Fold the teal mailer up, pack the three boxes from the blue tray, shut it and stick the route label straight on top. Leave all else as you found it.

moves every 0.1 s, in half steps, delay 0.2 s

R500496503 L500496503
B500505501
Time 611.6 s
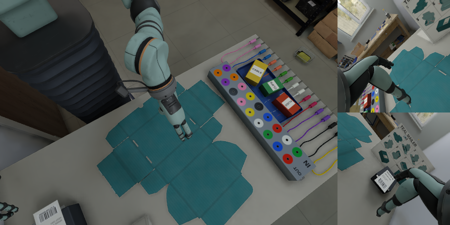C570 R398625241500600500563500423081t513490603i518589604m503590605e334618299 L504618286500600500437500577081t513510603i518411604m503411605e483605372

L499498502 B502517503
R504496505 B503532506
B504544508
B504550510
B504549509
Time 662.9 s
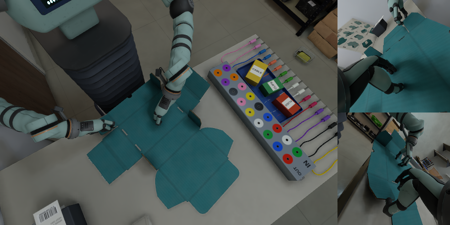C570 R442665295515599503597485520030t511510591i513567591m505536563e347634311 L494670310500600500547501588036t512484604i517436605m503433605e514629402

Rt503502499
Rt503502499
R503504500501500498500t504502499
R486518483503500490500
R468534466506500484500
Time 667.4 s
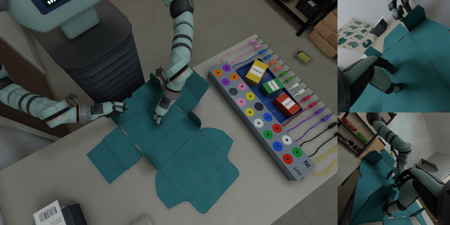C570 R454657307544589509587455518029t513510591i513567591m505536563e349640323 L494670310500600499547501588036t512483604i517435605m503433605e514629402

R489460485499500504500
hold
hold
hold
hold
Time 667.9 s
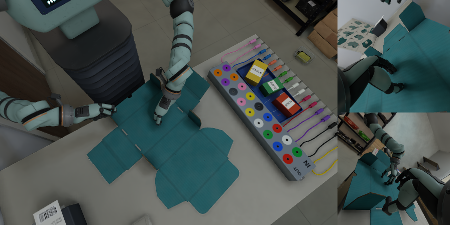C570 R449648302540591508589459518028t513511591i513567591m505536563e346636316 L494670310500600499547501588036t512483604i517435605m503433605e514629402

R490504455499502504500
R477508411500506510500e493476461
R474510396500508510500e496476458
R473510397500508510500e497474456
R473510397498508512500e500474459
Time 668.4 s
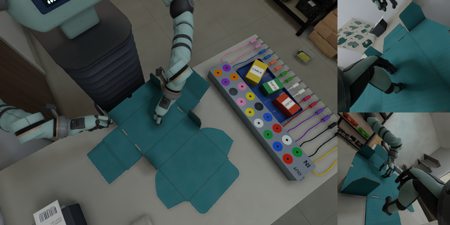C570 R445650287536593506592463515028t513511591i513567591m505536563e346632310 L494670310500600499547501588036t512483604i517435605m503433605e514629402

R475512402497508513500
R479532415496508515500
R485554433496506517500
R492578462498504519500
R500590490498502519500
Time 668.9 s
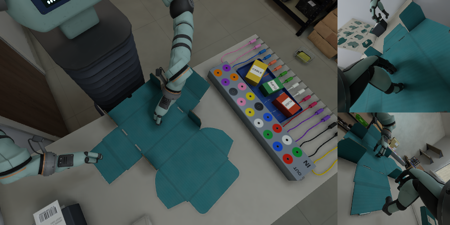C570 R438659262524597503596475510028t513511591i513567591m505536563e348627300 L494670310500600499547501588036t512483604i517435605m503433605e514629402

R506568502497502513500
R509534508
R511512509499500502500
R511502509
R511502509
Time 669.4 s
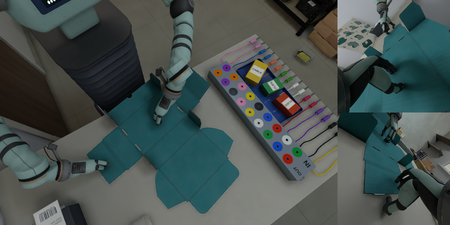C570 R438673262516599501598484509028t513511591i513567591m505536563e353630301 L494670310500600499547501588036t513483604i517435605m503433605e514629402

R512500510
R509496508e505508507
R509492505
R509486505
R509480505t503501499
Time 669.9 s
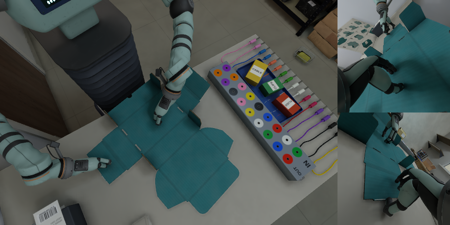C570 R440673263515599501598485509029t511510591i513567591m505536563e354631302 L494670310500600500547501588037t512484604i517436605m503433605e514629402

R511472509t503502499
R515464513t504503498
R519464515
R522466518t506504498
R525468520
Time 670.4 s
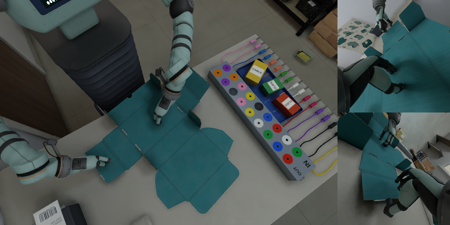C570 R441666264515599501598485509030t510509591i513567591m505536563e353629300 L494670310500600500547500588037t512484604i517436605m503433605e514629402

R526474522t506504498
R520488517t506504498
R515500510t506503498
Rt506502499
Rt505501499
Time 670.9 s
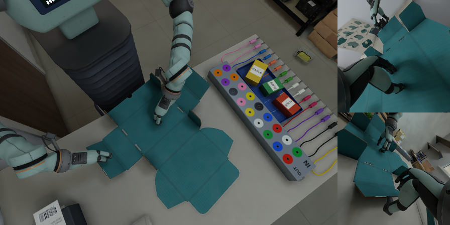C570 R444659267515599501598485510027t513513590i513567591m505536563e353627297 L494670310500600500547500588037t512484604i517436605m503433605e514629402

R509508505
Rt504499500
R503514500
R489528485501502493500t503498500
R478538477502502488500t503498500
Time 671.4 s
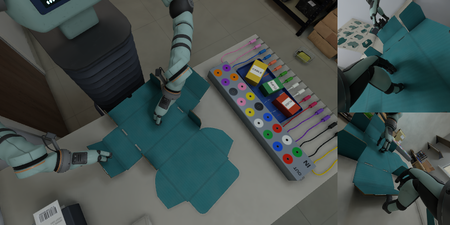C570 R443660267515599501598485510026t514513590i513567591m505536563e353627297 L494670310500600500547500588037t512484604i517436605m503433605e514629402

R472540474502500488500
R478534479500500487500
R492530494500502487500t498499500
R506524505500502490500t497499500
R515514513t497499500e513518519
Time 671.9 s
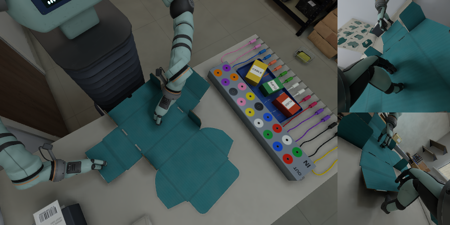C570 R438670261526597502596474509028t517512590i513567591m505536563e351631303 L494670310500600500547501588037t513483604i517435605m503433605e514629402

R520504514t498500500
R518498512500500500500
R512490510501496498500
R508482509500490500500
R510468510500486500500
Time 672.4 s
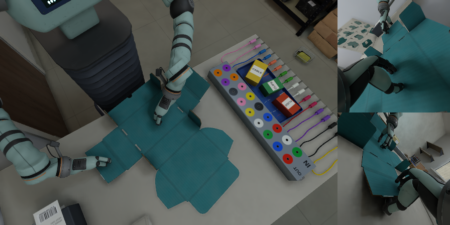C570 R442671265529596503595471510028t513511590i513567591m505536563e353634306 L494670310500600500547501588037t513483604i517435605m503433605e514629402

R514450514501482498500
R518438520501480498500
R524430528501480496500
R532430534501478496500
R538434539503476497500
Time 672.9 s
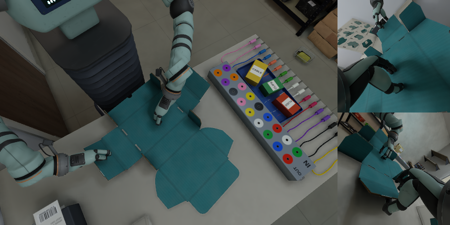C570 R445657270530595508592470526028t513511591i513567591m505536563e353629299 L494670310500600500547501588037t513484604i517436605m503433605e514629402

R544442544505480494500
R550450549505484491500
R555458553506490489500e538512498
R558470553506496489500
R558484553505500488500
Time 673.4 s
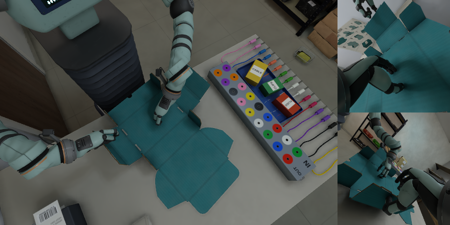C570 R456643281533593515585464539028t513511591i513567591m505536563e358626293 L494670310500600500547501588037t513484604i517436605m503433605e514629402

R555494550503500490500
R533498530
R495498493
R467500465499500504500t499500500
R453506453497500510500e469482487
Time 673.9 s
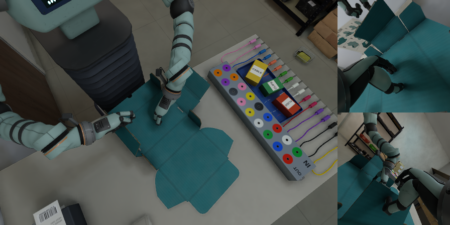C570 R466640291540590518581457539028t513511590i513567591m505536563e366630295 L494670310499600500547501588037t513483604i517435605m503433605e514629402

R450512451495500512500
R450514448497502510500
R451502449496504507500
R454476452498504506500t501500500
R467466462499504504500
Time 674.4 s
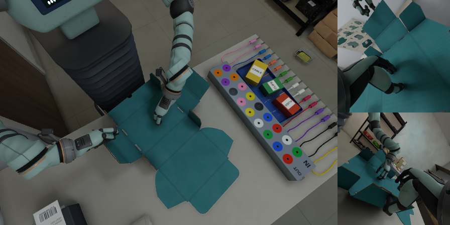C570 R452642278532594515585465539028t512511590i513567591m505536563e357624292 L494670310500600500547501588037t513483604i517436605m503433605e514629402

R486480483
hold
R503498500
hold
R512500507500506503500 L502516507t500496500i500505500m500505500
R532504527499520507500 L503504505t501485497i500512498m500508499
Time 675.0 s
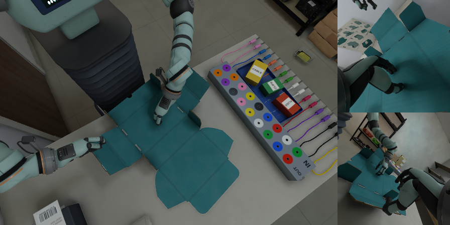C570 R447638273531594514586466537028t513511590i513567591m505536563e353620290 L494670310500600500547501588037t513483604i517436605m503433605e514629402

R545506543498530512500e516516508 L503486505t503474493i500519496m500512498
R549506548500532513500e525518508 L503462505t503472490i500522494m500511497
R547504549500532513500e532516505 L501434506t502482493i500514496m500509498
R543504548500532513500e539518506 L502418504500502500500t498518505i501489503m500496502
R527502530499520507500 L503442503m500494503
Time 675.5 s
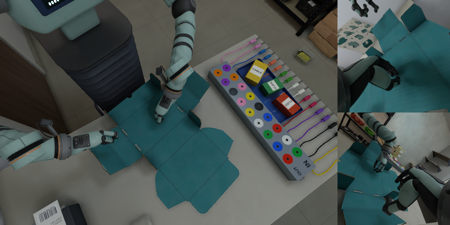C570 R456640279525597508594474520028t513511590i513567591m505536563e357623291 L495667310500600501547500588002t515463599i517452602m503444603e515628402

R510500510
L497496500i500495501
Lt500504501
hold
hold
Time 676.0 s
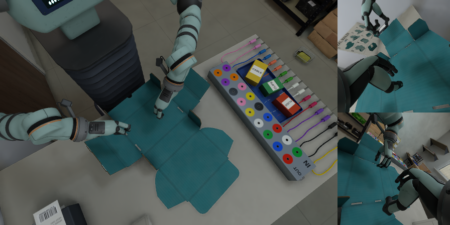C570 R462641286520598505598480506028t513511590i513567591m505536563e362626292 L495656311500600501548499588026t512480604i518441605m503441605e519623401

R502496507500502500500 L500490503
R505496512500506500500 L501482506
R518500522501514506500 L522472502498508499500
R535506536501524511500 L552462496500516500500
R547506544500530513500 L574468491499522502500
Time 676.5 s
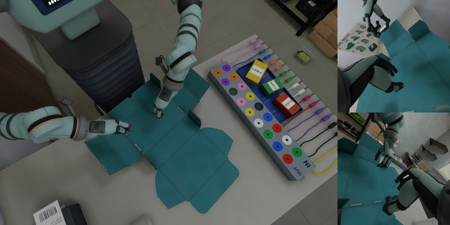C570 R463641287520598504598480502028t513511590i513567591m505536563e364627292 L496653311500600500549500587028t513481604i518441605m503441605e521621401

R548504545500532513500e574524520 L585482488499526502500
R547506547500532513500 L588492487500528500500
R547506547500532513500 L588494487500530500500
R546504545500532513500 L563494490498522499500
R545506543500532513500 L524496496
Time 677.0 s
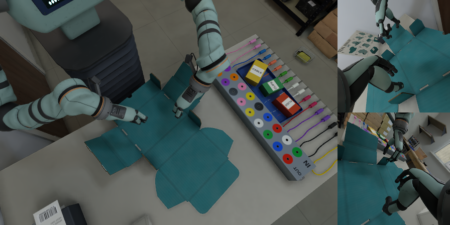C570 R475643299508600501596493474028t513511590i513567591m505536563e385632297 L518648308499600500568500573028t513481604i518441605m503441605e526610393

R533524532499524507500 L503496503
R512552517
R499570504500502500500
R496576499
R496576499
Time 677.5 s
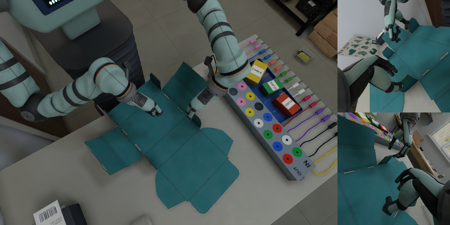C570 R484653307500600500589500455028t513511590i513567591m505536563e394636305 L524648307500600499573501568028t513481604i518441605m503441605e527609391

R497576500
R497562500
R497538500
R499524502
R499522502
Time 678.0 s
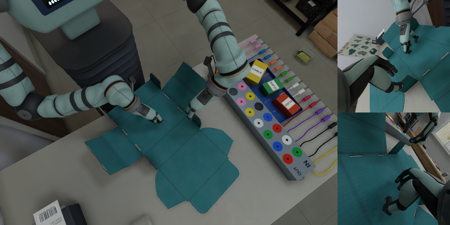C570 R483672306500600500589500455028t513511590i513567591m505536563e389638307 L524648307500600500573500569028t513481604i518441605m503441605e526609391

R497520500
R498520499i500500501
hold
Rt501498501
R498520499i499500502
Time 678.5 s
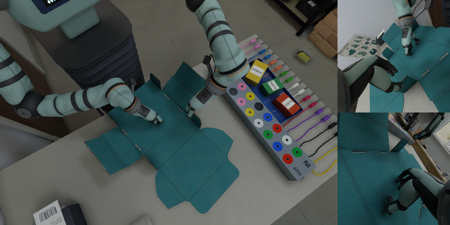C570 R483674307500600500589500455027t512512590i513568590m505536563e389637307 L524647307500600499573500569028t513481604i518441605m503441605e526609391

hold
Rt502498501 L503498497
L502498494
hold
L501500498
L501500498
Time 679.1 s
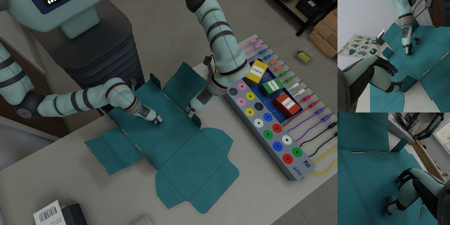C570 R483674306500600500589500455028t512511591i513567591m505536563e389638307 L524647307500600499573500569028t513481604i518441605m503441605e526609390

hold
L501502498t500496500i500502500m500503500
Ri499501502 L501516498t500494500i500504500m500505500
L500530500
Rt502498500 L498536499t500495500i500504500m500505500
L498534499t500496500i500504500m500505500
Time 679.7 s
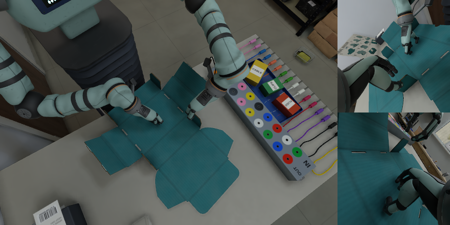C570 R483674306500600500589500455028t512511591i513567591m505536563e389638307 L524651307500600499573501569020t513477604i518444605m503445605e525610390

L501524498t500496500i500504500m500505500
L501512498t500496500i500504500m500505500
Rt503498501 L500508500t500496500i500504500m500505500
L500506500t500496500i500504500m500505500
Ri499502503 L501502498t500496500i500504500m500505500
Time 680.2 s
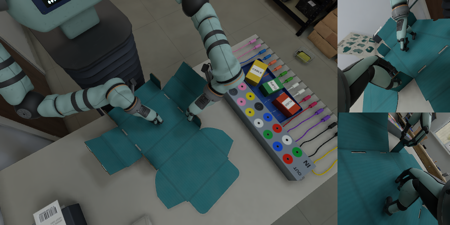C570 R483674306500600500589500455028t512511590i513567591m505536563e389638307 L524657307500600499573501569009t513472604i518449605m503451605e523612390

Lt500495500i500504500m500505500
Lt500495500i500504500
Lt500500499i500505500m500500499
Ri499503502 Lt500499499m500502499
Lt501490497i500504498m501505498
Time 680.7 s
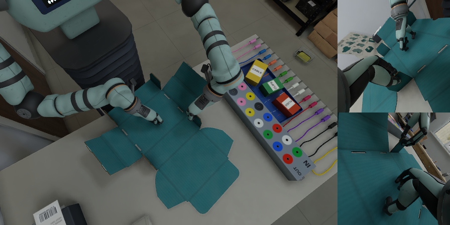C570 R484674306501600500589499455028t512511591i513567591m505536563e389637307 L524658307500600499573500569001t513468605i518455605m503455606e523613390

Lt502482493i499507496m501507497
Lt502477490i499510494m501508496
Ri499504502 Lt502478491
Lt502480491m500509495
Rt502498500
